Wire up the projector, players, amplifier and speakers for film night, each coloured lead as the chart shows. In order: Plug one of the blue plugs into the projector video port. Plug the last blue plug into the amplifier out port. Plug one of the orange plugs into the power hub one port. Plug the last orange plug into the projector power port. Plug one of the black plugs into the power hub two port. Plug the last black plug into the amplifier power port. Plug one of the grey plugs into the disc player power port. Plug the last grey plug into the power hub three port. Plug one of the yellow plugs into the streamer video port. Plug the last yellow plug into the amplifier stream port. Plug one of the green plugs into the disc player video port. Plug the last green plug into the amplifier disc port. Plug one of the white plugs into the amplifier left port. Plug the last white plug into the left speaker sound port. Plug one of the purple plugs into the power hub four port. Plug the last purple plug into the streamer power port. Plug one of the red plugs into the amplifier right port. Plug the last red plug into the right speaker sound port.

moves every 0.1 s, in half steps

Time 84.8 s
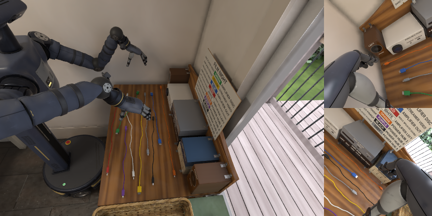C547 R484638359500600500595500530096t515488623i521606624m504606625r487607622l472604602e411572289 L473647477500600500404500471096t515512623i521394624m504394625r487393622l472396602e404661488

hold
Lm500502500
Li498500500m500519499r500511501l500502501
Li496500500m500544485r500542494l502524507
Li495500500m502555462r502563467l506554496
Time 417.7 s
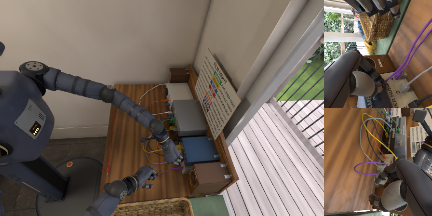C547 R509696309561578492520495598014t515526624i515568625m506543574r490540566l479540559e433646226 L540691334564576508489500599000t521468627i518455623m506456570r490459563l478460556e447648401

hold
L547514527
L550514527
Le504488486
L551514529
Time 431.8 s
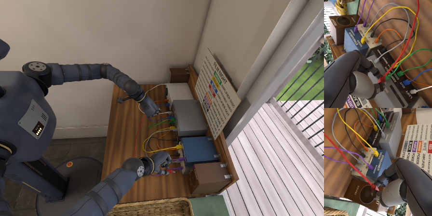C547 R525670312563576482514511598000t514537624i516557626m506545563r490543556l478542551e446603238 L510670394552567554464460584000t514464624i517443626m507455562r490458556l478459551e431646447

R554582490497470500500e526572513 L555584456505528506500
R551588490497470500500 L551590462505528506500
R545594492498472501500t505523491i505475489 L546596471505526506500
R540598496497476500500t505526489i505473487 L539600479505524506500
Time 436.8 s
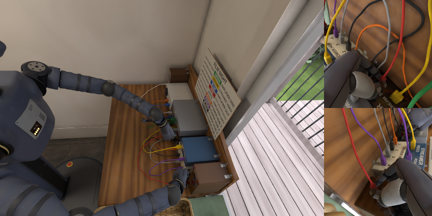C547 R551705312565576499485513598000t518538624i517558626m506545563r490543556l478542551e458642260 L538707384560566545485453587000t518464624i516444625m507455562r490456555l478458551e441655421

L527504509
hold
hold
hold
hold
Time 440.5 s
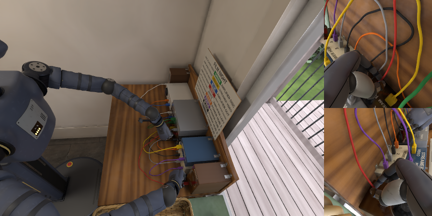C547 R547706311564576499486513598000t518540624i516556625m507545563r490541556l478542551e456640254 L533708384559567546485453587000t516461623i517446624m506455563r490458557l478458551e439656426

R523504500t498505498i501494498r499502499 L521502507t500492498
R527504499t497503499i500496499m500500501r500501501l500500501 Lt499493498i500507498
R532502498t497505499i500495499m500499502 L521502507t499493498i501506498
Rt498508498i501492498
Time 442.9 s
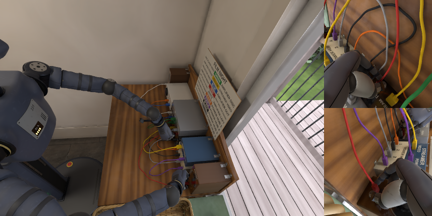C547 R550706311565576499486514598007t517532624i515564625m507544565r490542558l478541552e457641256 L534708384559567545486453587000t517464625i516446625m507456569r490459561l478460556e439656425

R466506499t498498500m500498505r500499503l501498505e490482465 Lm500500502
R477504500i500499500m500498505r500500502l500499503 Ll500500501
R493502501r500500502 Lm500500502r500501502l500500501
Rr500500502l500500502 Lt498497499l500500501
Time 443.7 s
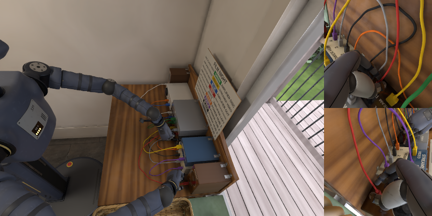C547 R544707310565576499486513598008t515530624i515564626m506542573r490542564l478540558e455639251 L534708384559567546486453587000t517464625i516446625m506456572r490460563l479461558e440656425

Rm500501501r500499501
Rm500501501
Rm500501501r500499501
Rl501500500
hold
Rt499505500i500494500
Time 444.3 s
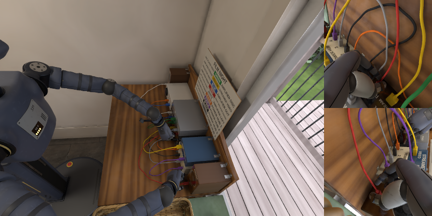C547 R545707310565576499486513598009t515530624i515564626m506544574r490540566l479539559e455639251 L534708384559567546486453587000t517464625i516446625m506456572r490460563l478461558e440656425

R503498500
R504496499t500505500i501494500
R504496499t500504500i501494500
R506498501t500504500i501494500
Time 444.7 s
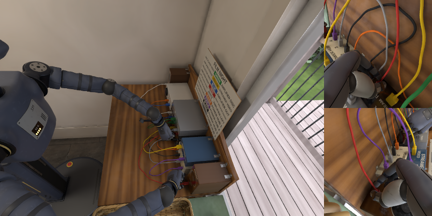C547 R545706310565576499486513598000t515536624i516557626m506544574r490540566l479539559e455639251 L534708384559567546486453587000t517464625i516446625m506456572r490460563l478461558e440656425

Rt500504500i500494499
R506502501t500505500i500499499
R506504501t500504499i501494498
R507508502t501508497i502489497m500500498r500501498l500500498
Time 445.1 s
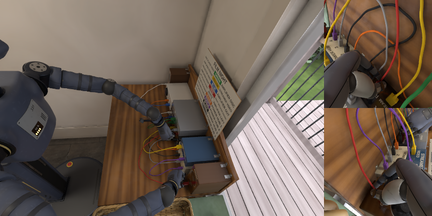C547 R545706310565576499486513598000t515539625i516556626m506544574r490540566l479539559e455639252 L534708384559567546486453587000t517463625i516446625m506456572r490460564l478461558e440656425

R510508503t501512495i503484495m500500497r500500497
R514508502m500500497r500500497l501500497
R518506501i502486495m500500497r500500497
R517504499m500500497r500500497l501501498
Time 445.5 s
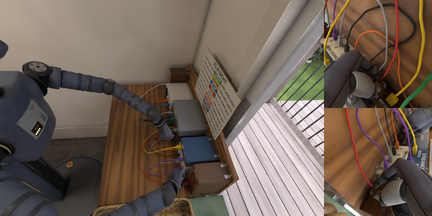C547 R546707311565576499486513598000t517538624i518553626m506544571r490540563l479539556e456640253 L534708384559567546486453587000t516463624i516445626m506456572r490460564l478461558e440656425

R517504499m500500497r500500497l500500498
hold
Ri501485494m500500497r500500497l500500498
hold
Rt500521492i503476489m500500497r499501498
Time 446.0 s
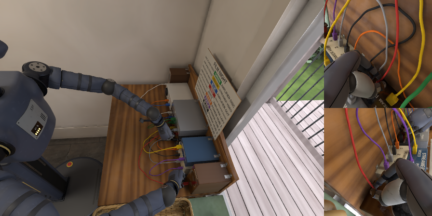C547 R546707311564576499486513598000t518539624i517554626m506544566r491540558l479540553e456640254 L534708384559567546486453587000t516463624i516445626m506456572r490460564l478461558e440656425

Rt502532484i506465480m500501498l500501499
R518502501t502536481i507462477m500501498
R523502500r500501499l500501499
R526502500t503535481l500501499
R531502501m500500499r500501499
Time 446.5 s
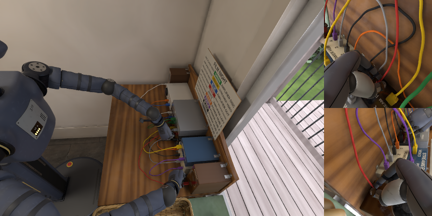C547 R546707311564577499485513598000t518540624i517554626m506545564r490541557l478541552e456640255 L534708384559567546485453587000t516463624i516445626m506456572r490460564l478461558e440656425

R533502499 Lr500500501
Lt499498500
Rr500501499l500500499
hold
hold
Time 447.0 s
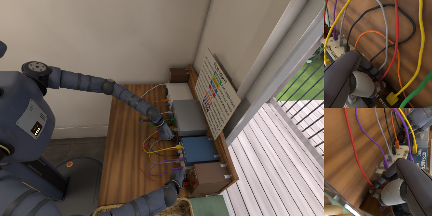C547 R547707311564577499485513598000t520540624i517554626m506545563r490542556l478541551e457641256 L534708384559567546485453587000t516463625i516444626m506456572r490460564l478461559e440656425

R534502498
R540500499
R544500498
R547500498
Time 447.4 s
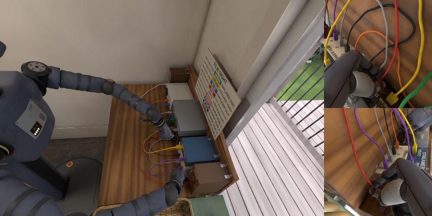C547 R547706311563578500484513598000t521540624i518554626m506545563r490542556l478541551e457641257 L534707384559566546485453587000t515462625i516443626m506456572r490460565l478461559e440656425

hold
R547502495 Li501504499
hold
hold
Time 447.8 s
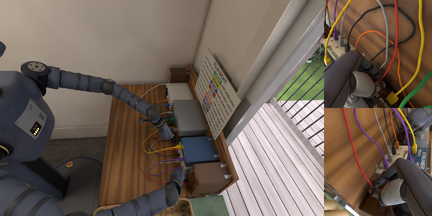C547 R547706311562578500484513598000t522540624i518554626m506545563r490542556l478541551e457641258 L534707384559566546485453587000t515462625i516443626m506456572r490460565l478461559e440656425

Lt500498499
hold
R549500497
R550500496
R553500496
R553500496
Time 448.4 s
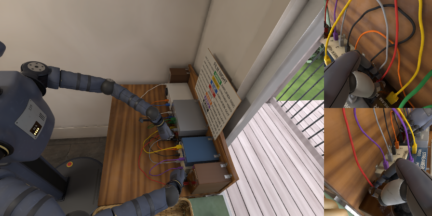C547 R547706311562578500483513598000t522540624i518554626m506545563r490542556l478541551e457642258 L534707384559566546485453587000t515462624i516443626m506456572r490460565l478461559e440656425

hold
Li500504499
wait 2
R555498495
R556498494
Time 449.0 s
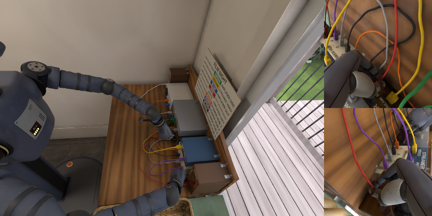C547 R548706311562579500483513598000t522540624i518554626m506545563r490542556l478541551e458642259 L534707384559566546485453587000t515462624i516443626m506456572r490460565l478461559e440656425

hold
R558498492
hold
R513512500500500503500 L513512500
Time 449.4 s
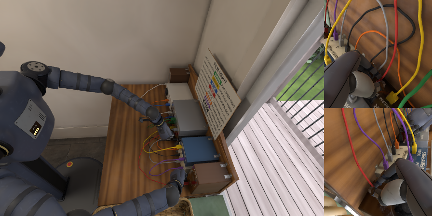C547 R547706311562579500483513598000t522540624i518554626m506545563r490542556l478541551e458642259 L534707384559566546485453587000t515462624i516443626m506456572r490460565l478461559e440656425

hold
hold
R517508502
R518508501
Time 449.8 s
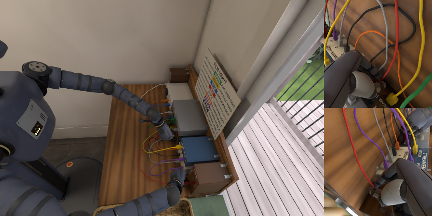C547 R547707311560580501482513597000t521539624i517553626m506545563r490542556l478541551e458641258 L534708384559567546485453587000t516463625i516445626m506456572r490460565l478461559e440656425

R517508499500502497500 L511506504
hold
R517506499
R520504499 L509506505
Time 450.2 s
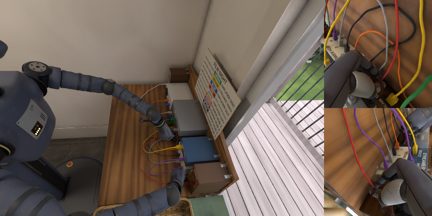C547 R547707311560580501482513597000t521539624i517554626m506545563r490542556l478541551e457642258 L534708384559567546485453587000t516463625i516445626m506456572r490460565l478461559e440656425

R524504499
R527504499
R532504498
hold
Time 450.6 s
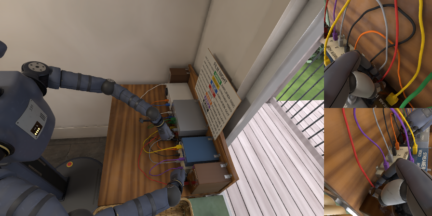C547 R547707311560580501481513597000t521539624i517553626m506545563r490542556l478541551e458642259 L534708384559566546485453587000t516463624i516445626m506456572r490460565l478461559e440656425

hold
hold
R529502495
R529500495
R529498495
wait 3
R530498496
hold
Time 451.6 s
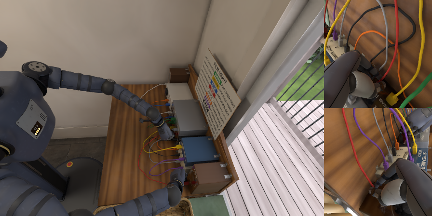C547 R547707311559580501481513597000t521540624i517554626m506545563r490542556l478541551e458642259 L534708384559566546485453587000t516463624i516445626m506456572r490460565l478461559e440656425

hold
R529496495
R529492495
R529492495
R529492495
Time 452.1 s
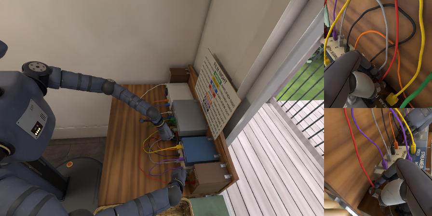C547 R548706311560580501481513597000t521540624i517554626m506545563r490542556l478541551e458641259 L534708384559567546485453587000t516463625i516445626m506456572r490460565l478461559e440656425

R522496498
hold
hold
R519502498t499531484i506466480m500500501r500500501l500500501 L504502502t499498500i500500499m500500501
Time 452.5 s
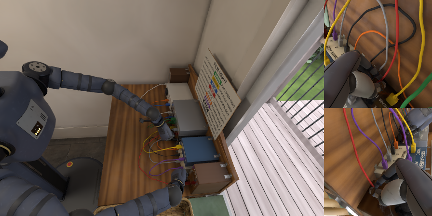C547 R548706311560580501481513597000t521539624i517554626m506545563r490542556l478541551e458641259 L534708384559567546485453587000t516463625i516445626m506456572r490460565l478461559e440656425

R514510499t496514494i502484492m500499505r500500503l501499503 L499500498t499504500i499494500
Rt495492500i499507499m500499509r500498508l501498507 L499502498t500511500i499488500m500500502r500500501l500500501
R514506499t494485501i498516500m500499509l501499504 L499502498t500512500i499487500
R507498499t494484500i498519500r500499503 L492494499i499489500
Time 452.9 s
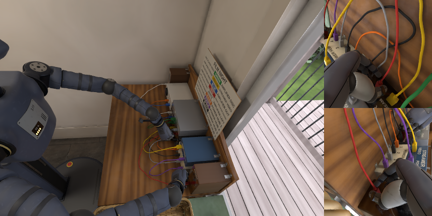C547 R550706311561579500483513598009t516529624i516563625m506543572r490540563l479540556e458642259 L533707384559567546485453587013t515474625i515435625m507456574r490460566l478461559e439656426

R492490499t496488500i499515500r500500502l500500502 L479480499i500491500r499500501
R468476498t500497500i500504500m500500501r500500502e488472456 L457454501497500500500i500493500
R450464499i500499500m500500501e484460444 L436432503494498499500i500497500
R440460502i500497500r500500502l500500501e477454439 L427424507492498499500i500501500
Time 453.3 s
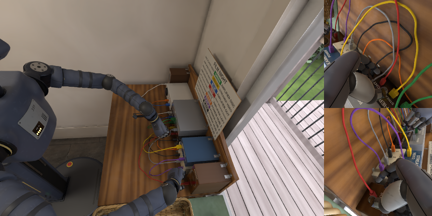C547 R542701311561579500483513598019t515523624i515571625m506543574r490540565l478540558e456637251 L523697384559568544485456588019t515476625i515427625m507456574r490460567l478461560e436654434

R435460508t500501500 L423426513490498500500i500503500r500500499
R432460514l501500501 L422430521487496500500
R428456522 L420434531486496498500
R422458534501502502500e484444470 L418444545483496498500
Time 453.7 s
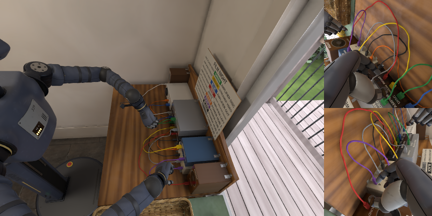C547 R527692315561579500483513598018t515523624i515570625m506543574r490540566l479540559e451626241 L506682389559571539482464592018t515476625i515430625m507456574r490460566l478461560e427652449

R416460546503504500500e488438484 L422456559480496498500
R416464559504506499500e495442497 L432476575476494499500e407488582
R421472565506510501500 L445496585476494499500
R435480567508512501500 L462510584
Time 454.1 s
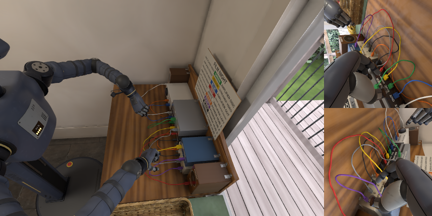C547 R510685327562578499489510599018t515523624i515570625m506543574r490540566l479540559e449615239 L493678405560575529478480595018t515476625i515430625m507456574r490460566l478461560e408649466

R448494559507512499500 L474526574496498501500
R471496544507510499500l500499500 L490522552
R487498526506508498500 L496516531500500500500
R495500509 L500508513
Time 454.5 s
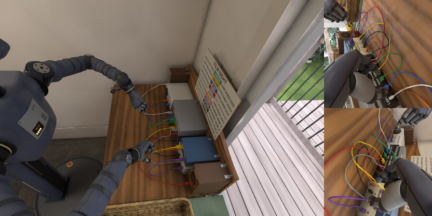C547 R504684335563578498495506600018t515523624i515570625m506543574r490540566l479539559e451619241 L490683414559575529478481596018t515476625i515430625m507456574r490460566l478461560e397647472

L501502504
hold
hold
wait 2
R499498498
